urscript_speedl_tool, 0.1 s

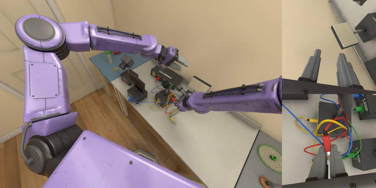R 224 530 318, -13 84 52, 71 -29 65, 11. L 214 322 412, 88 47 -3, -44 85 30, 34. Base. Camera 709, 0 81 58, 100 0 0

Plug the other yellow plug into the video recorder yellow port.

speedl(in_tool([0.042, 0.072, -0.081, 0.07, 0.13, -0.65]), a=5) # right
rq_move(254) # right
speedl(in_tool([-0.006, 0.021, 0.027, -0.01, 0.05, 0.14]), a=5) # left
rq_move(163) # left
set_base([0.000, 0.000, 0.00])
